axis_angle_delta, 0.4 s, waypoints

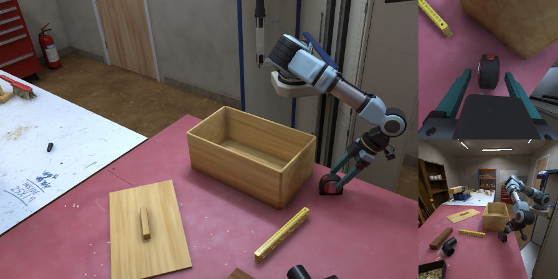R 709 -144 60, -8 -54 -84, -99 15 0, 62. Camera 1618 -561 896, -82 3 -57, 9 99 -8

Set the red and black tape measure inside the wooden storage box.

position: -0.2 -1.7 -2.6; rotation: 0.92 -0.40 0.02 0.1
